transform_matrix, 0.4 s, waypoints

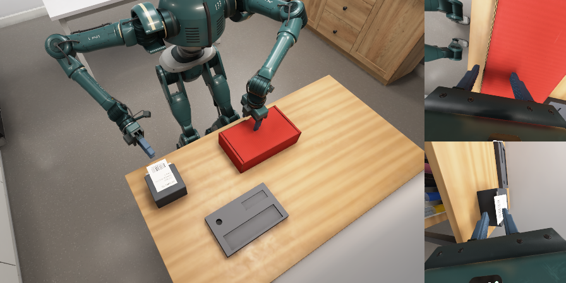R 414 -415 888, 92 20 -34, 33 8 94, 30. L 486 -3 893, -6 1 -100, 100 0 -6, 68. Base. Camera 971 -467 1730, -48 28 -83, 51 86 -1
right matrix: -0.216 0.334 0.917 0.414 0.976 0.084 0.199 -0.415 -0.010 0.939 -0.345 0.888; gripper: 0.030
left matrix: -0.003 0.998 -0.064 0.486 1.000 0.004 0.006 -0.003 0.007 -0.064 -0.998 0.893; gripper: 0.068
base: 0.000 0.000 0.000

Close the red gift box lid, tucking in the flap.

right matrix: -0.216 0.334 0.917 0.415 0.976 0.084 0.199 -0.415 -0.010 0.939 -0.345 0.888
left matrix: -0.004 0.998 -0.067 0.486 1.000 0.004 0.005 -0.004 0.005 -0.067 -0.998 0.895
